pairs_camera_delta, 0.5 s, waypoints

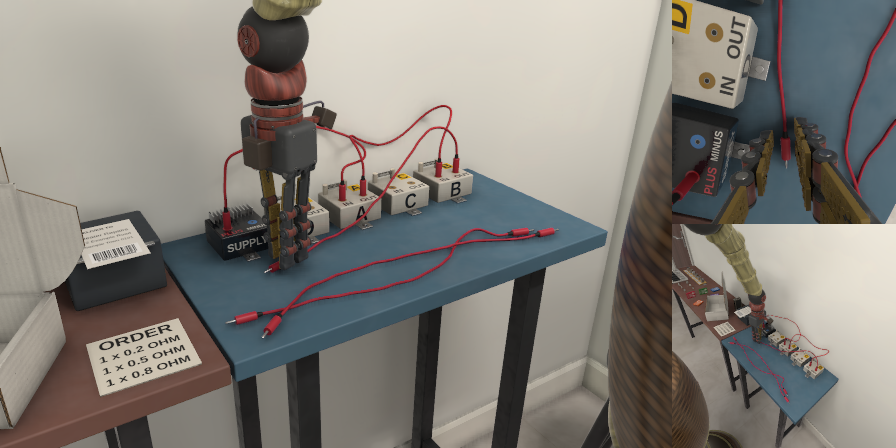R -71 31 828, 1 90 44, 74 29 -61, 23. Camera 1179, -1 -90 -44

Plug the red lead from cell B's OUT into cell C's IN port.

position x=+1 y=+8 z=+3 rotation rx=+0.3 ry=-0.1 rz=+0.3 grip=-23
